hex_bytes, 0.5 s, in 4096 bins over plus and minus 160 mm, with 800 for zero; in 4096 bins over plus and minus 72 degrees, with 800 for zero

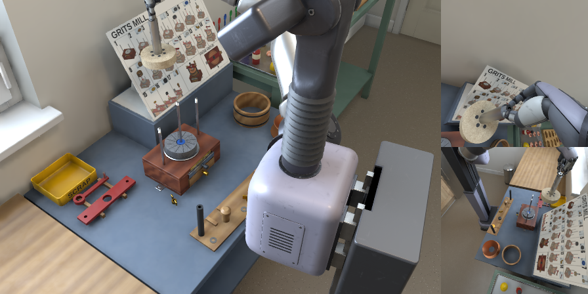R -185 545 1089, 0 100 1, -35 -1 94, 4, tips 14 28 104, 13 51 105, 5 38 53, -8 37 47. Base. Camera 1795, 0 69 73, 100 1 0

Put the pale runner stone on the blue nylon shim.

7EE808802800800800FFF80080080080080080080080080080080080081B84D7D8
